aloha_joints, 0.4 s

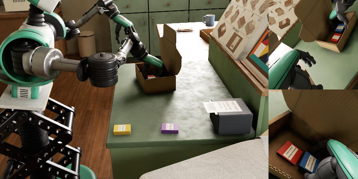R joints 98 33 -89 106 52 -78 73, 553 -25 32, -1 1 -100, 100 8 -1, 52, tips 15 13 124, 24 80 126, 7 80 125, -10 41 62, -21 39 56. L joints 47 69 -11 128 80 -86 18, 454 247 147, 0 0 -100, -90 44 0, 57, tips 15 -11 125, 24 -83 126, 6 -83 125, -10 -40 66, -21 -39 60. Torso joints 182. Base. Camera 336 -1266 567, 9 90 -42, 99 -12 -5
[0.827, 1.209, -0.192, 2.235, 1.396, -1.501, 0.314, 0.60, 0.015, -0.011, 0.125, 0.024, -0.083, 0.126, 0.006, -0.083, 0.125, -0.010, -0.040, 0.066, -0.021, -0.039, 0.060, 1.711, 0.575, -1.546, 1.855, 0.914, -1.353, 1.272, 0.54, 0.015, 0.013, 0.124, 0.024, 0.080, 0.126, 0.007, 0.080, 0.125, -0.010, 0.041, 0.062, -0.021, 0.039, 0.056, 0.182, 0.000, 0.000, 0.000]

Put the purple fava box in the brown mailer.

[0.832, 1.207, -0.195, 2.235, 1.395, -1.503, 0.316, 0.60, 0.015, -0.011, 0.125, 0.024, -0.083, 0.126, 0.006, -0.083, 0.126, -0.010, -0.040, 0.065, -0.021, -0.039, 0.060, 1.786, 0.624, -1.464, 1.876, 1.029, -1.414, 1.184, 0.57, 0.015, 0.012, 0.124, 0.024, 0.082, 0.126, 0.007, 0.082, 0.125, -0.010, 0.041, 0.065, -0.021, 0.039, 0.059, 0.182, 0.000, 0.000, 0.000]
